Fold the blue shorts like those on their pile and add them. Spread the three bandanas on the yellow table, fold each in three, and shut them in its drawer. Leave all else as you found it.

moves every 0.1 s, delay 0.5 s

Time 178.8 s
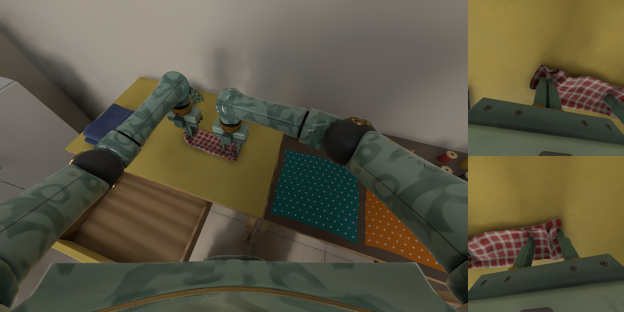C558 R499636342500600500594500467045e558569302 L461634359500600500594500467002e429582293 E500558

R501504499
R500505500
R500505500
hold
R500504500500500501494
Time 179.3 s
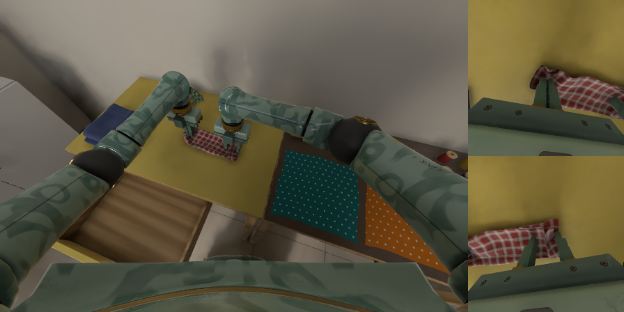C558 R500635342499600500594501467035e560569302 L461634359500600500594500467002e429582293 E500558

hold
R499504500500500500490
R498504500501500500490
R497504501
R497504500500500501500
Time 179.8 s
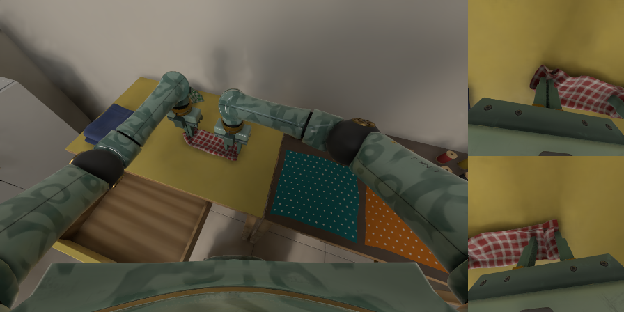C558 R500636342499600500594501467035e560570302 L460634359500600501594500467002e429582293 E500558

R497504500500500501492
R497504500
R498504500500500500497
R497504500
R497504500500500501496
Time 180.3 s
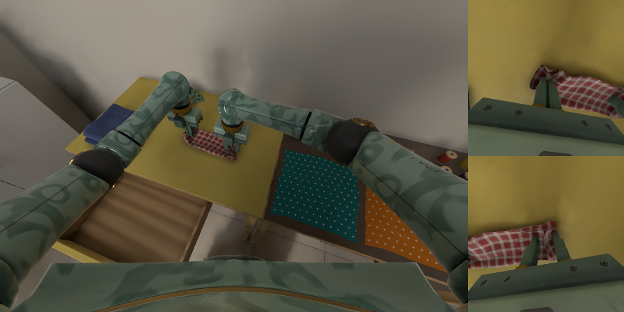C558 R500636343499600501594501467026e559569302 L460634359500600500594500467002e429582293 E500558

R497504500
R498504500500500500497
R497504500
R497504500500500501497
R497504500500500501500
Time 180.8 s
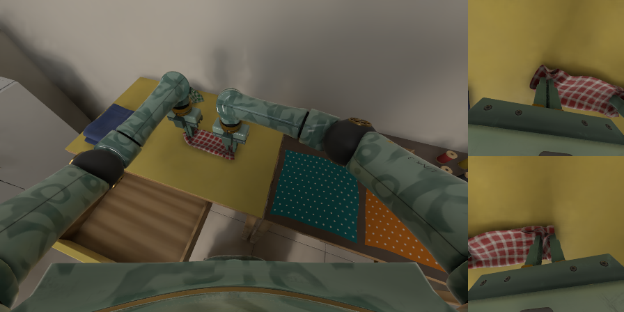C558 R499636343499600501594501467016e558569302 L461634359500600500594500467002e429582293 E500558

R498504500
hold
hold
hold
hold
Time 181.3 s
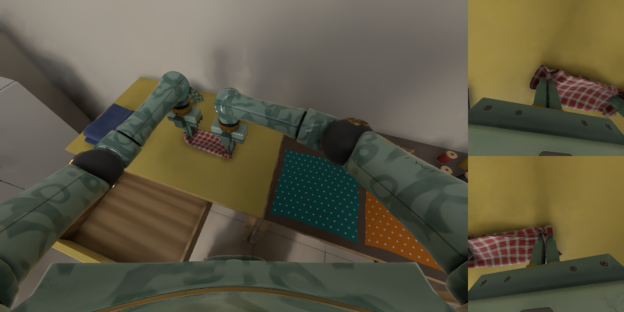C558 R498636343499600501594501467005e557569302 L461634359500600500594500467002e429582293 E500558

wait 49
R499497499 L500495500
R499491499 L499489500
R500485500500500500495 L499486500
R501483499 L499487499
R501484499 L500487499
R501484500500500499500 L500487500
R500484499 L500487500
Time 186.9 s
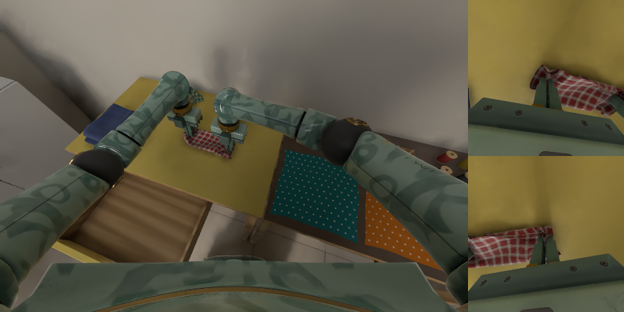C558 R497636343499600501594501467003e556569302 L461634359500600500594500467002e429582293 E500558

R501485499499500499500 L499488500e502499502
R501490499 L499492500
hold
hold
hold
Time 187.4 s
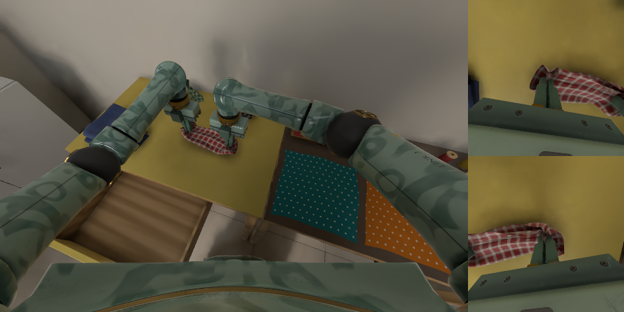C558 R497628343499600501594501467002e558565303 L460627359500600501594500467002e428581294 E500558

R498500494500501500500 L499499495500501500500
R497499489500503500500 L498499491500502500500
R495498484500504500500 L497499487500504500500
R493498481500504500500 L496498485500505500500
R492498477500505500500 L495498482499505500500
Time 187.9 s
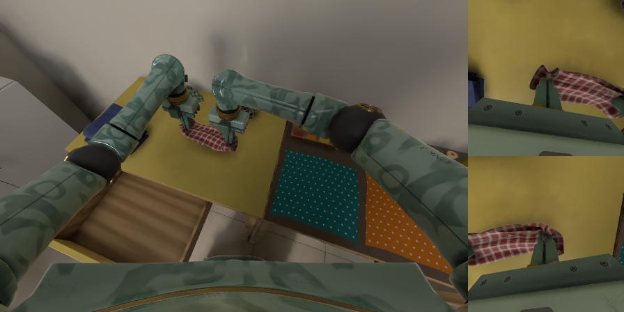C558 R498623343500600500594500467002e559563304 L460623359500600500594500467002e428580294 E500558

R492498474500506500500 L495497481499506500500
R491497471500507500500 L495498478499507500500
R490497470499507500500 L494497477500507500500
R489497468499507500500 L494497476500507500500
R489497468500507500500 L494497476499507500500e475497491
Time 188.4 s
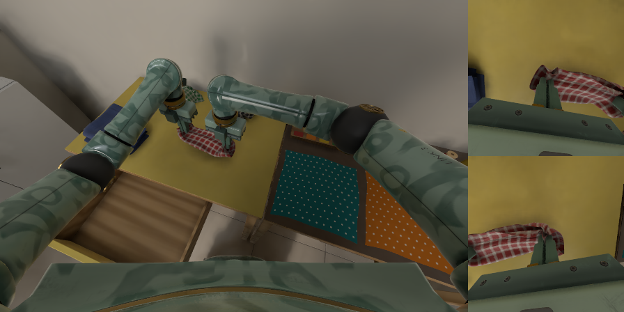C558 R495623336500600500592500461002e560563304 L458623353500600501592500461002e424583291 E500558

R489497469500507500500 L494498475499507500500e475495491
R490497469499507500500e493501499 L494497476499507500500
R490497470499507500500 L494497478499507500500
R491498472500506500500 L495498479500506500500
R492498476500506500500 L495498481500506500500
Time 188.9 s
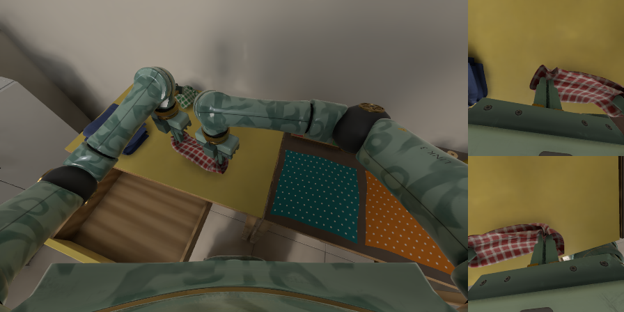C558 R490622320500600500587500450002e561563304 L455621341500600501587500450002e415586285 E500558

R492498479499505500500e491490503 L496498484500505500500
R493498481499503500500e489472508 L497498487499504500500
R496498487500503500500e488458510 L497499490499503501500
R499499494e492469506
Re498488502 L500499498e497497500
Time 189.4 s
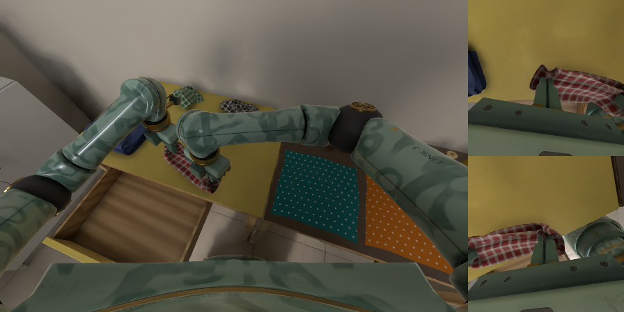C558 R484620305500600501580501440002e557562304 L452620329500600501580500440002e404585280 E500558

Le497498501
L500499500
hold
R500499499
hold
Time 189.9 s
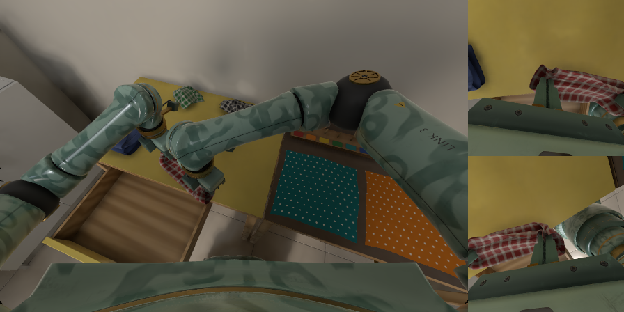C558 R482620298500600500576500435002e552549308 L451620324500600500576500435002e400584277 E500558

B500500504
B500500516
B500500533
B500500549
B500500560
B500500566
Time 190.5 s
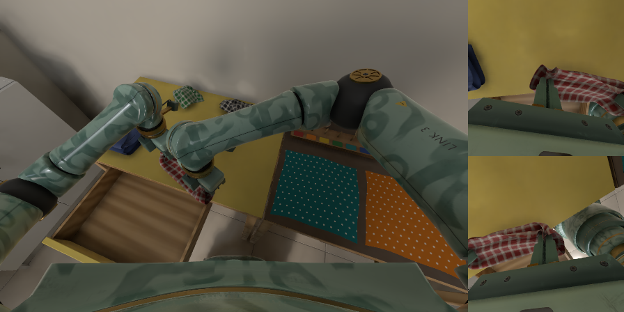C558 R482620298500600500576500435002e552549307 L451620324500600500576500435002e399583278 E500558

B500500568
B500500564
B500500554
B500500541
B500500525
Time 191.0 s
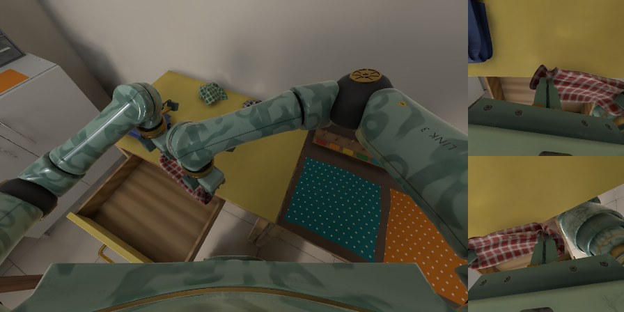C558 R482620298500600500576500435002e552549307 L451620324500600500576500435002e399583277 E500558

hold
hold
hold
hold
hold
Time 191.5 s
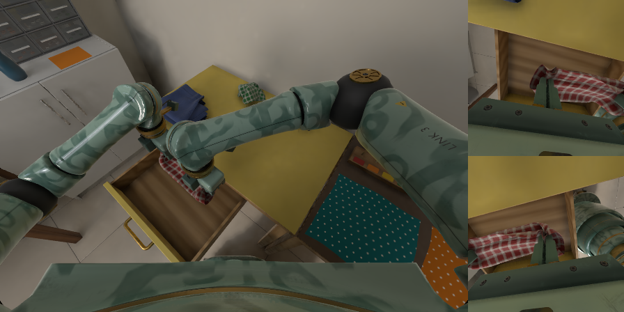C558 R482620298500600500576500435002e553549307 L451620324500600500576500435002e400583278 E500558

R500503500 L500503500
R501507500501500499500 L500507500501500499500
R501510499 L501510500
R500512499502500499500 L500512500502500499500
R501515500502500499500 L500515500502500499500
R502517501502500498500 L501517500502500499500
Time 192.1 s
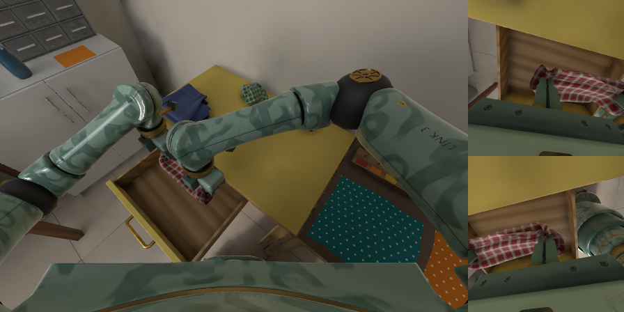C558 R482620298500600500576500435002e552549308 L451620324500600500576500435002e399583278 E500558

R502518501502500498500 L501518501503500498500e508516486
R501519501502500498500 L501520501503500498500e509517484
R501520501502500498500 L501521500503500498500
R502522501503500498500 L501522501503500498500
R502523501503500498500 L502523502503500498500
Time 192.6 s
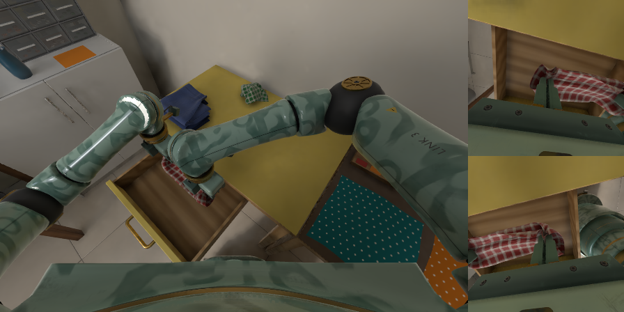C558 R482626298502600502576500435002e551552307 L451625324501600502576500435002e401588274 E500558

R502523501503500498500 L502523502503500498500
R503522502504500497500 L502522502504500497500
R503522503504500497500 L502522502505500497500
R503521503504500497500 L503521503505500497500
R504519503504500497500 L503520504504500497500
